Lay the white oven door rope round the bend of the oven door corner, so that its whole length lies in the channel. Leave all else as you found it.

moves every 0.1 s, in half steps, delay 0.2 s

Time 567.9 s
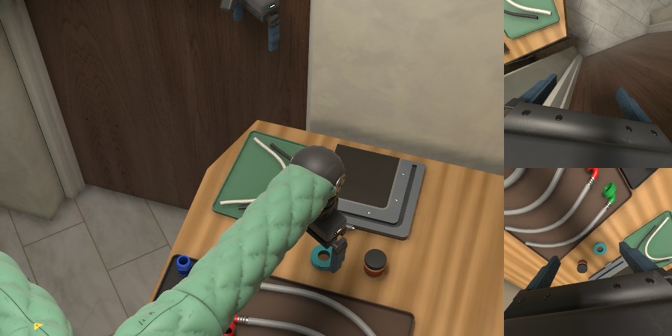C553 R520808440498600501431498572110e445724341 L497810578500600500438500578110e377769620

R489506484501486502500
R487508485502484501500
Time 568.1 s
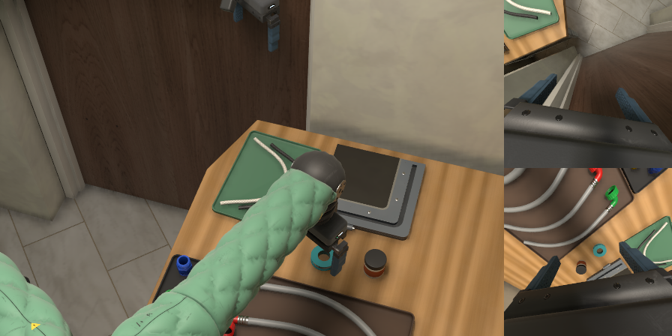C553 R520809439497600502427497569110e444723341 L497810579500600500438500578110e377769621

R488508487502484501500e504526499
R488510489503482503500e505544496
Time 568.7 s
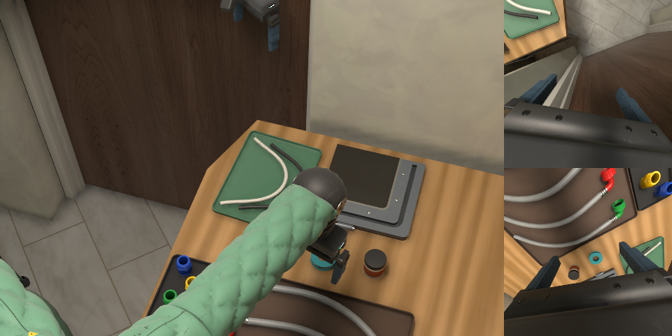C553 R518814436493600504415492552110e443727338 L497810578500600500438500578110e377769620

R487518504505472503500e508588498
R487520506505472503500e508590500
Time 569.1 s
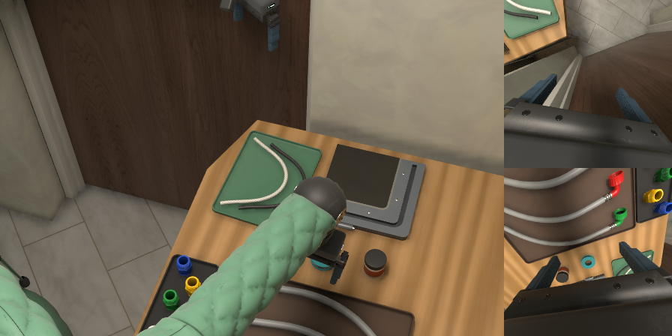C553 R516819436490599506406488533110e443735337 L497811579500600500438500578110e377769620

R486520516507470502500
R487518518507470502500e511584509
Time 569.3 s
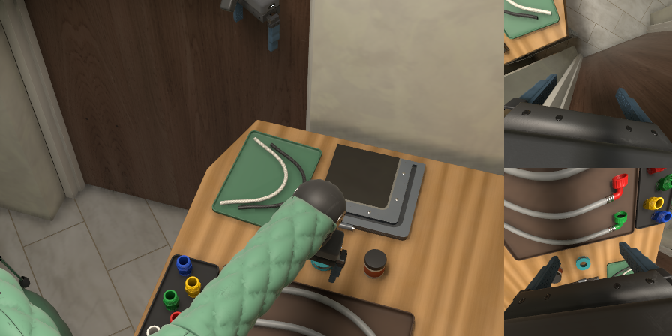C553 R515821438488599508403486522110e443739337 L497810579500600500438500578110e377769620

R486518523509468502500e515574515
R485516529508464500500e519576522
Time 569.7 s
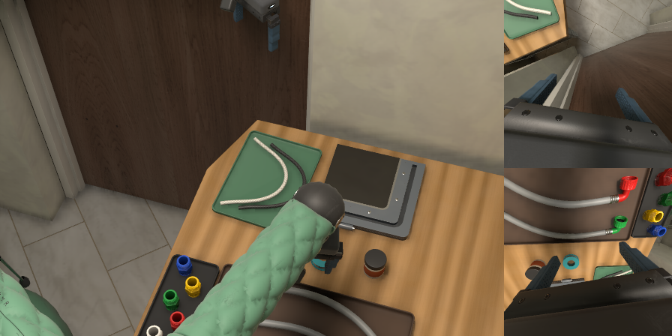C553 R513826443484598510401484497110e445750339 L497810578500600500438500578110e377769620

R487512535508464500500e523556529
R486512537506464500500e526554534
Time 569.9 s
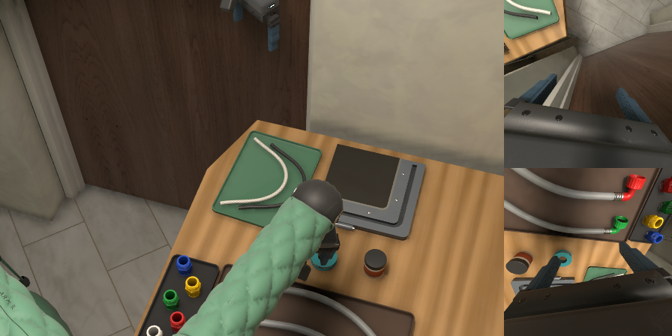C553 R512828447482598511403484482110e446754340 L497810579500600500438500578110e377769620

R488510539506464500500e526548534
R489508543508464500500e526542534
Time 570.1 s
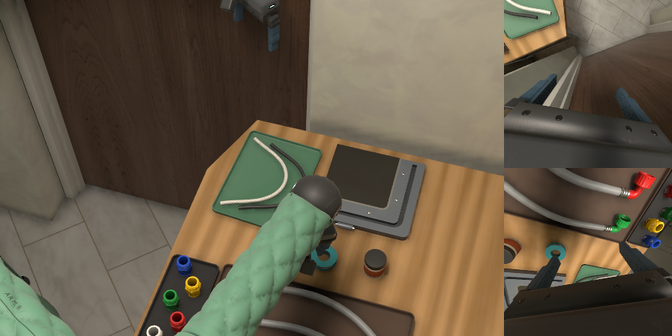C553 R510830452480597510408484465110e448758343 L497810579500600500438500578110e377769620

R487506543508464500500e527540536
R488504545508464500500e527538538
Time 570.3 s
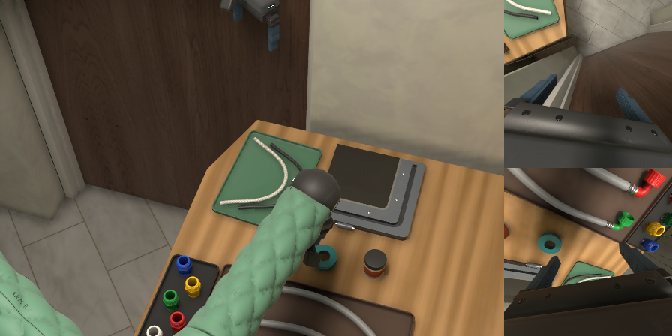C553 R509831456478597511412485455110e450761346 L497810578500600500438500578110e377769620

R490502544508462498500e528536540
R490498544508462498500e531528543
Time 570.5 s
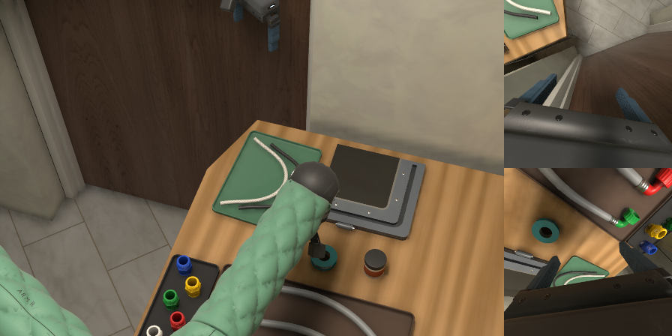C553 R508832461477597510419487443110e453763349 L497810579500600500438500578110e377769620

R489496543506466498500e531522543
R489496543506466498500e529522542
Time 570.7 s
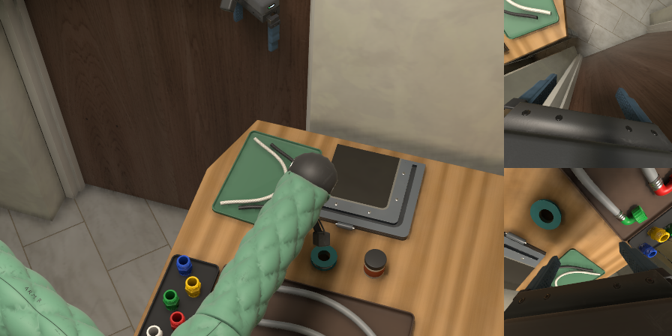C553 R507833466476597510429489431110e455765352 L497810579500600500438500578110e377769620

R489496543506466498500e529520544
R489494543506466498500e529516544
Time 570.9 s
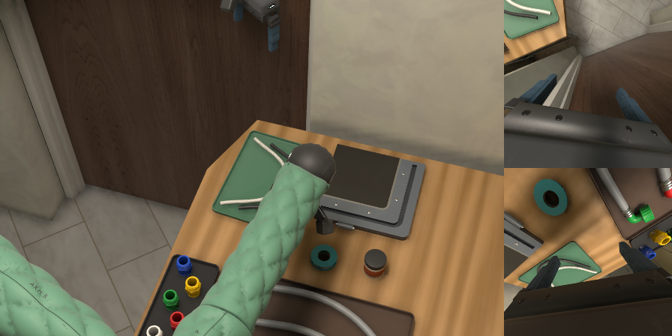C553 R507833471475597509438491422110e458766356 L497810579500600500438500578110e377769620

R491490540505466496500e529512544
R490490538505468496500e527514542
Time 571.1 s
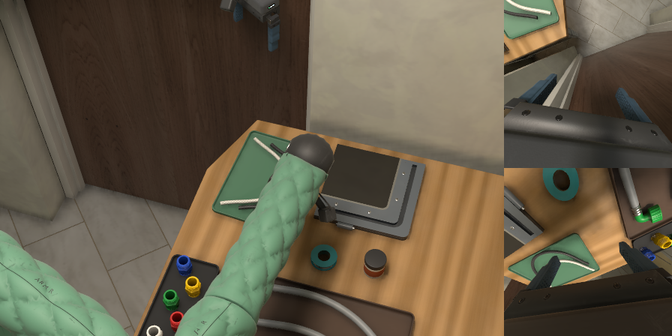C553 R506832475475596507449493414110e460767359 L497810579500600500438500578110e377769620

R491490536504470499500e526510540
R493488533504472499500e526504540
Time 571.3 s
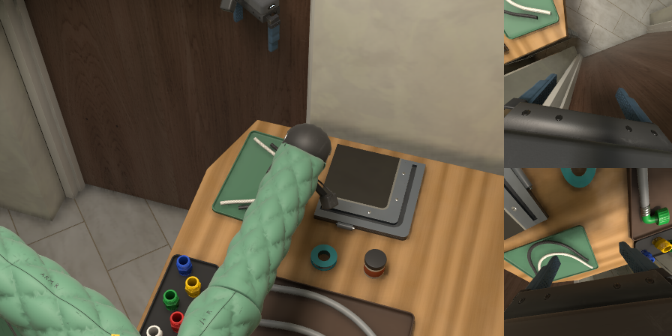C553 R505832480475597506463496407110e463768363 L497810579500600500438500578110e377769620

R492488531503474497500e524504539
R492488529503476497500e521506538
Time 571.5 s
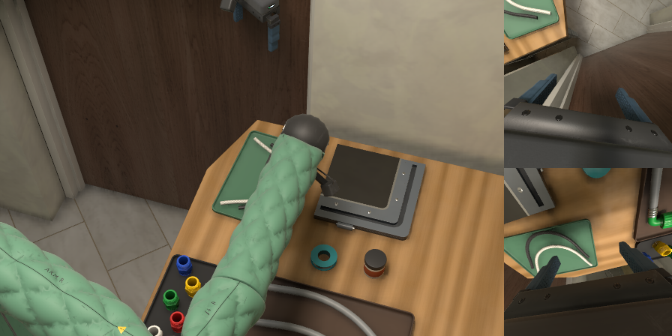C553 R504831483475597504470497405110e465767366 L497810579500600500438500578110e377769620

R493488527501478498500e520504534
R494488524501478498500e520502534
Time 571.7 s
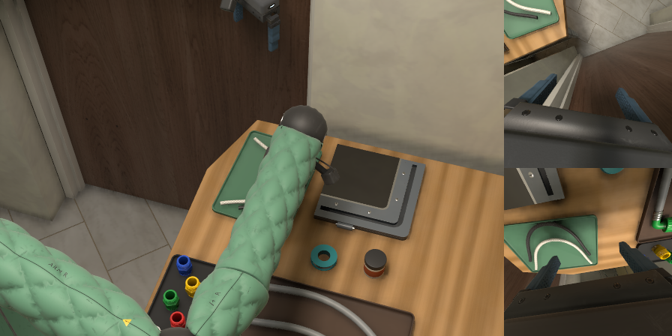C553 R504830486475597503480498402110e467767369 L497810579500600500438500578110e377769620

R496488522501480498500e520498534
R495490520501482498500e517498531
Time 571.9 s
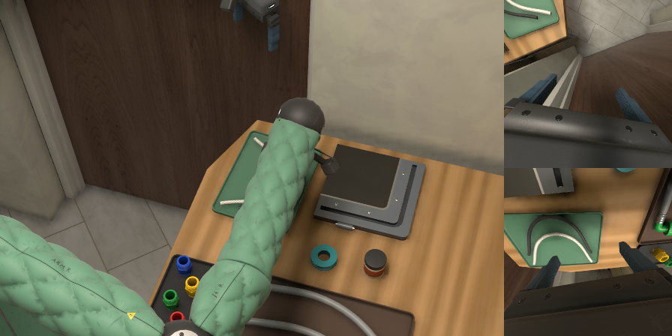C553 R503829489476597502488499401110e468766371 L497810579500600500438500578110e377769620

R494490516502484499500e513502525
R496490514502486499500e513502525
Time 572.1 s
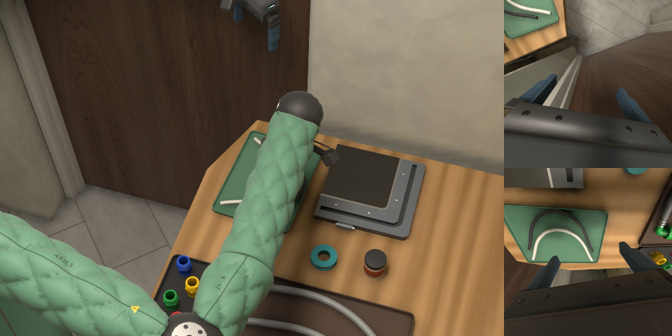C553 R503828491477597500495499400110e470765373 L497810579500600500438500578110e377769620

R497492511499490498500e513500523
R497490511499492498500
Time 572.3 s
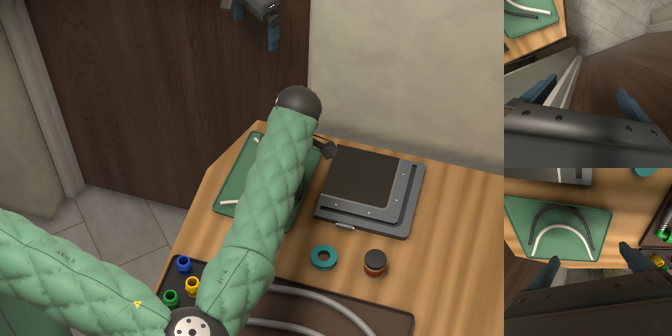C553 R503828493477597500501500400110e471765375 L497810579500600500438500578110e377769620

R496492507500494500500
R497494505502494499500
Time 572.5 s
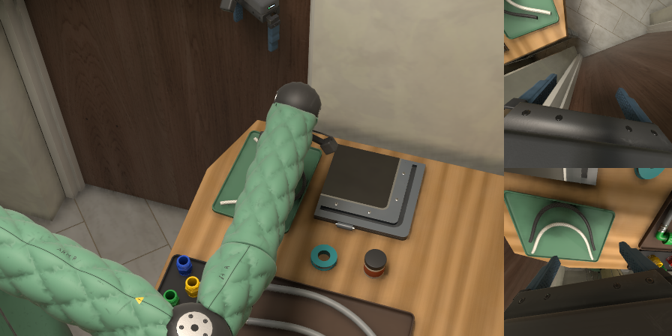C553 R503827494477597499504500400110e471764376 L497810579500600500438500578110e377769620

hold
hold
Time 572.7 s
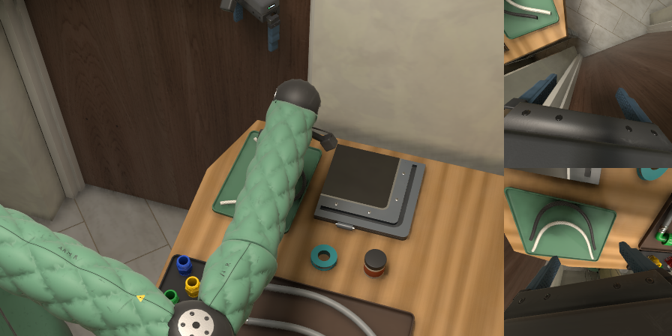C553 R503827495477597499506500400110e471764376 L497810579500600500438500578110e377769620

hold
hold
R496496501
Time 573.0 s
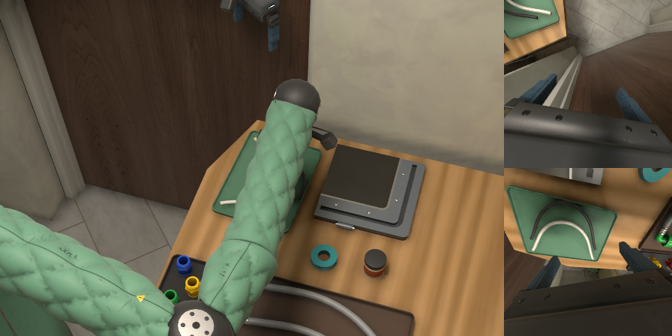C553 R503827495477597499506500400110e471764376 L497810579500600500438500578110e377769620

R494494502
R494492502
hold
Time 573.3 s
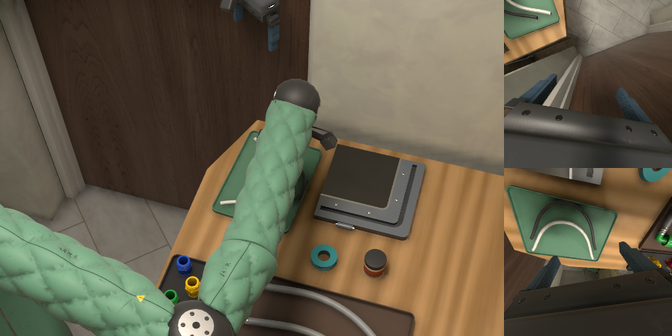C553 R503827495477597499506500400110e471764376 L497810579500600500438500578110e377769620

hold
hold
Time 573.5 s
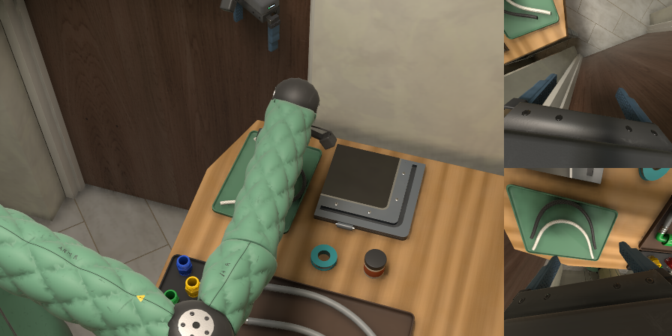C553 R503826495477597499506500400110e472764376 L497810579500600500438500578110e377769620

R489502499500500492492
R479506500499500484500
R469510501500500477500
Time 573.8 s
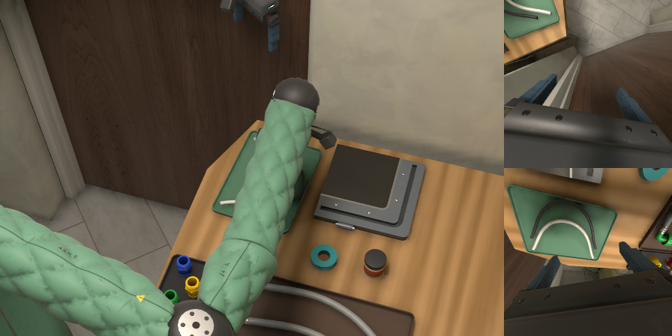C553 R502826495478598499506500400110e471764376 L497810579500600500438500578110e377769620

R463514500502500470500
R460520499503500468492
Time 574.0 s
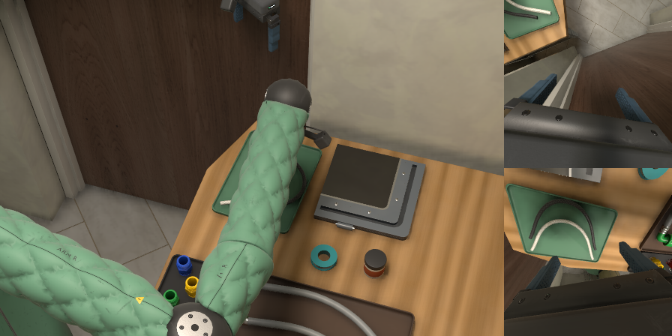C553 R500828495485599499506500400102e470764374 L497810578500600500438500578110e377769620

R460522499501500468500
R460526499501500468492
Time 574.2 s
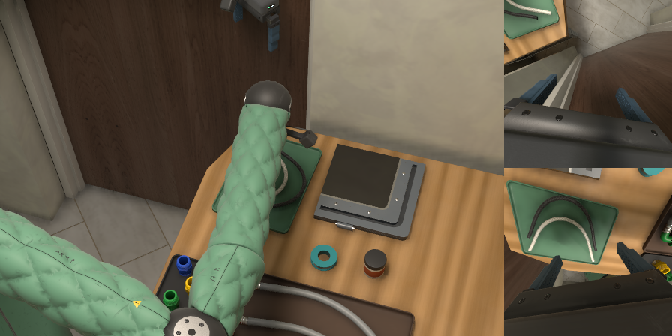C553 R496830495498600500506500400094e469764371 L497810579500600500438500578110e377769620

R458532499503500468500
R461542501502500470492
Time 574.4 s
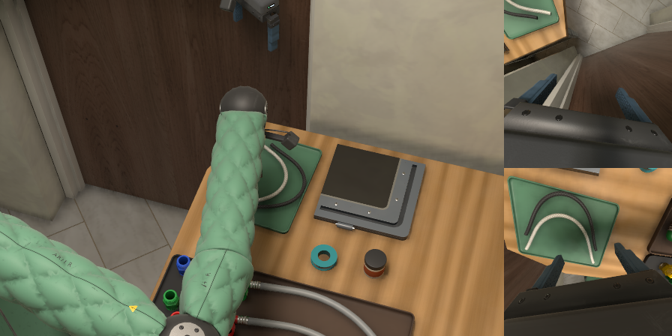C553 R492833495510600500506500400086e468765370 L497810579500600500438500578110e377769620

R465550500503500472500
R473550499500500479492e503522512
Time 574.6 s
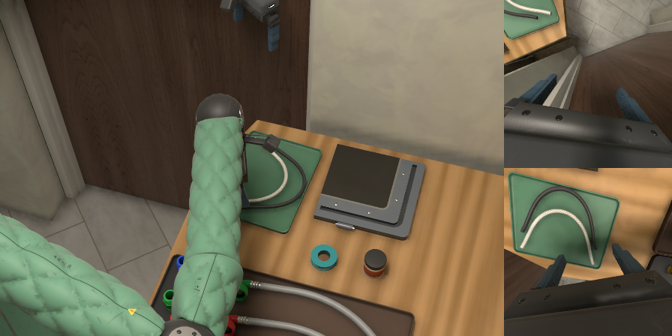C553 R488837494521598501506500400078e467766369 L497810578500600500438500578110e377769620

R485540500501500489500
R494526500501500496492
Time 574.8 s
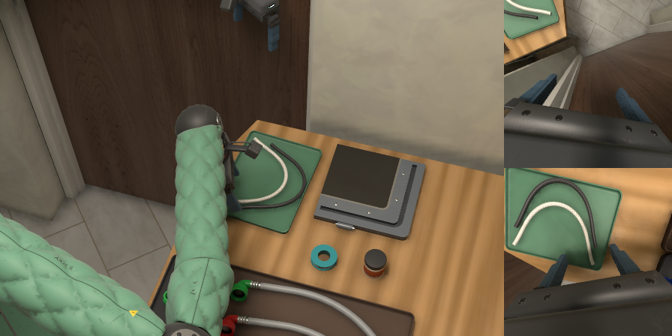C553 R484845494532595502506500400070e467769369 L497810578500600500438500578110e377769620

R496510499499500498500
R498506501500500500492
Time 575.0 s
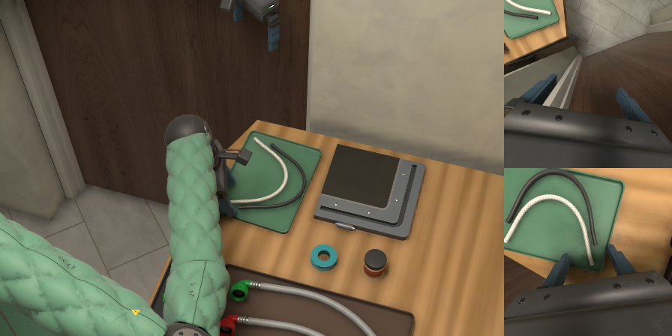C553 R483848494534594502506500400062e467770370 L497810579500600500438500578110e377769620

hold
R498504501502500499492
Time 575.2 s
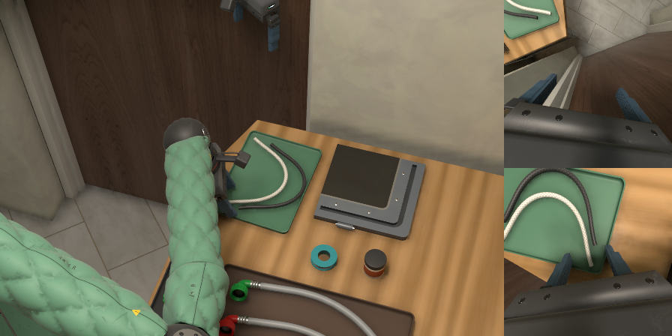C553 R483848494534594502506499400054e467770370 L497810578500600500438500578110e377769620

hold
R498504501501500502492
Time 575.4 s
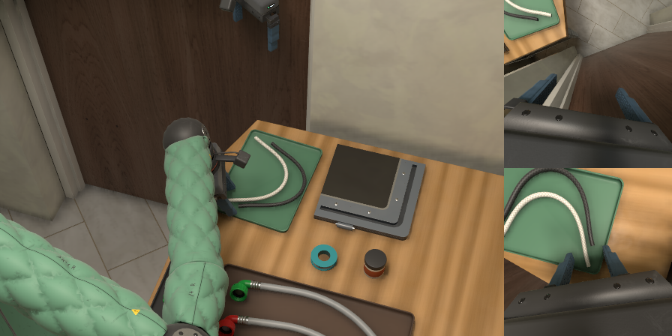C553 R483848494534594501506499400047e467770370 L497810579500600500438500578110e377769620

hold
R499504502502500501492
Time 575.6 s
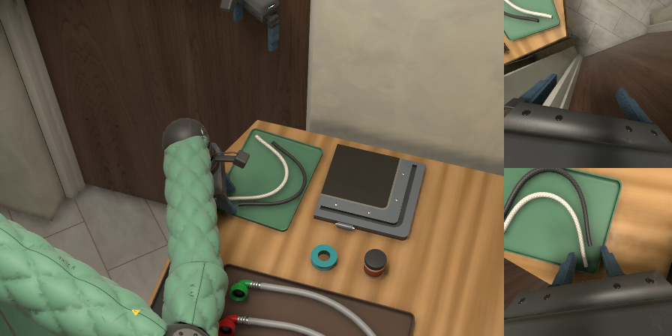C553 R483848494535594501506499400039e467770370 L497810579500600500438500578110e378769620

hold
R498504501502500499492
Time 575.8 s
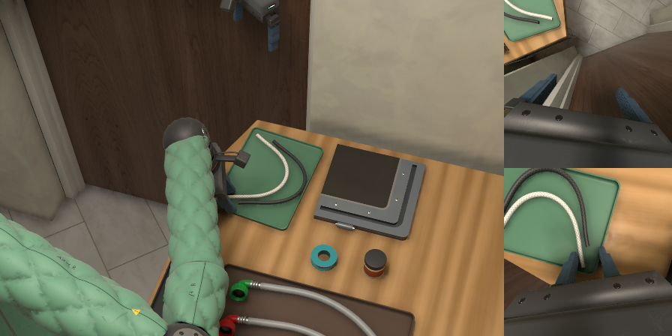C553 R483848494534594501506499400031e467770370 L497810579500600500438500578110e378769620

hold
R498504501501500502492
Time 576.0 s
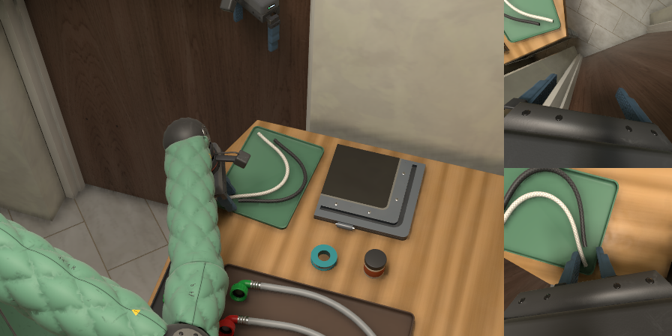C553 R483848494534594502506500400024e467770370 L497810578500600500438500578110e377769620

hold
R498504501502500499493
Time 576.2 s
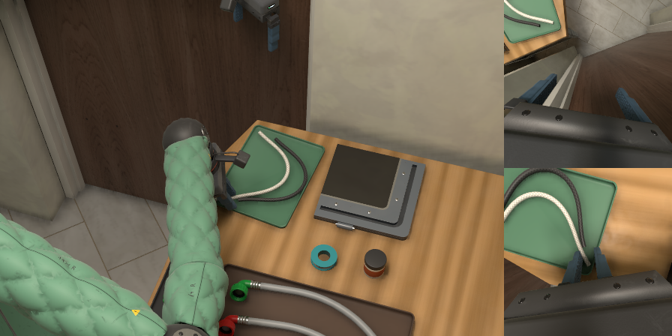C553 R483848494535594502506500400016e467770370 L497810579500600500438500578110e377769620

hold
R498504501501500502496
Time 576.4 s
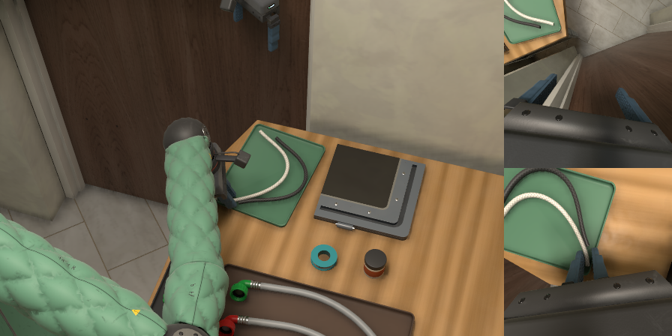C553 R483848494534594502506500400009e467770370 L497810579500600500438500578110e377769620

hold
hold
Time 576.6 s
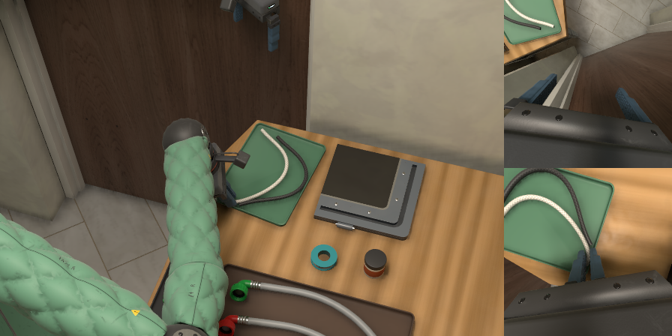C553 R483848494535594502506500400007e467770370 L497810579500600500438500578110e377769620

R496504501500500500500
R496504501500500500497
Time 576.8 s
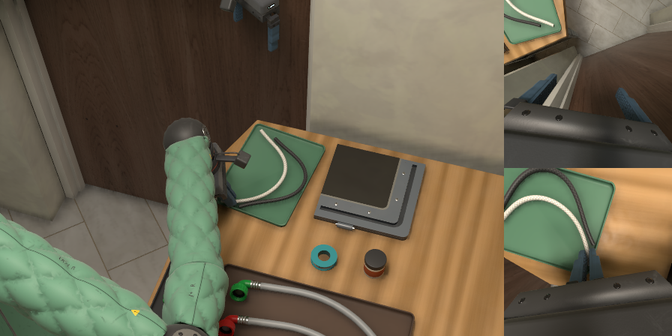C553 R483848494534594502506500400007e467770370 L497810579500600500438500578110e378769620

hold
hold
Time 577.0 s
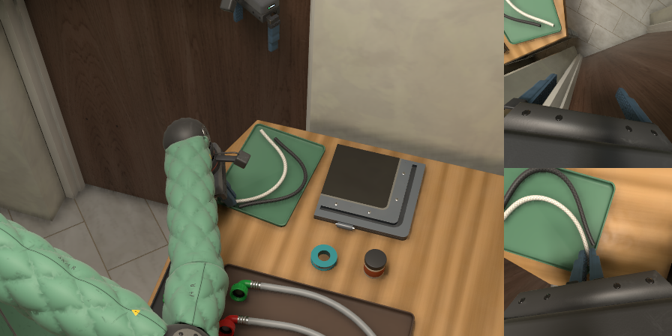C553 R483848494534594502506500400006e467770370 L497810578500600500438500578110e378769620

R498496501501506502500
R496484501501514504500
R499454502502532506500
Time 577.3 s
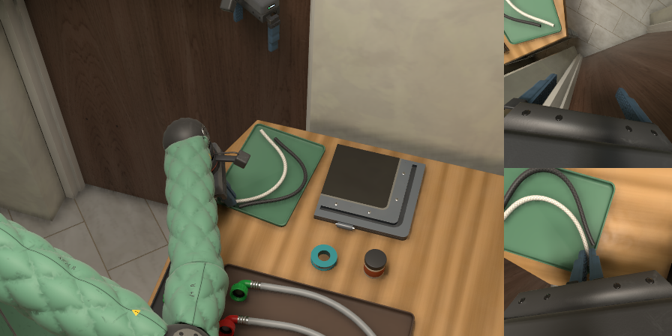C553 R483848494534594501504500400006e467770370 L497810579500600500438500578110e377769620

R497426505500552508500
R496416509501566510500
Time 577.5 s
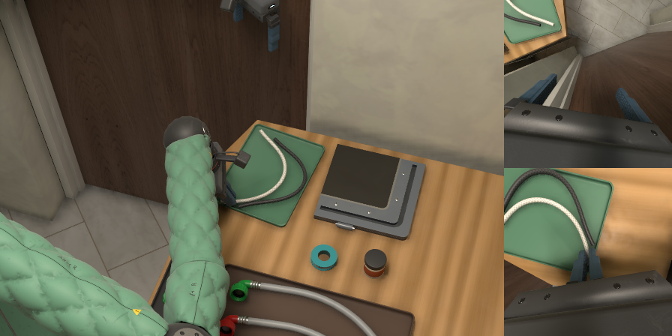C553 R483846494533595499498500400006e468769371 L497810579500600500438500578110e377769620

R499416511503572510500
R498436507502556508500e517494531
